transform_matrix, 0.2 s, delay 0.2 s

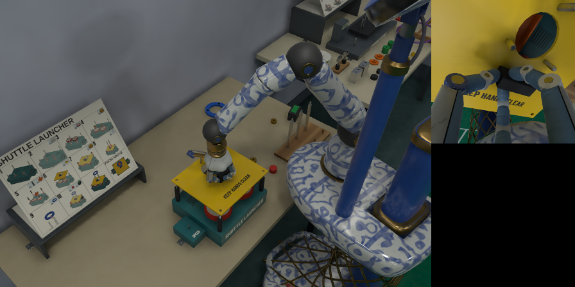R 309 341 941, 7 -15 -99, 18 -97 16, 15, tips 0 -13 144, 15 9 146, -14 8 145. Base. Camera -418 936 2022, 56 -44 -70, -62 -78 0
matrix: 0.982 0.176 0.072 0.309 0.185 -0.972 -0.145 0.341 0.044 0.156 -0.987 0.941; gripper: 0.015; thumb: 0.000 -0.013 0.144; index: 0.015 0.009 0.146; middle: -0.014 0.008 0.145
base: 0.000 0.000 0.000

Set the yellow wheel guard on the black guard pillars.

matrix: 0.981 0.173 0.085 0.308 0.186 -0.965 -0.183 0.343 0.050 0.195 -0.980 0.935; gripper: 0.019; thumb: 0.000 0.005 0.134; index: -0.023 -0.006 0.115; middle: 0.023 -0.005 0.116
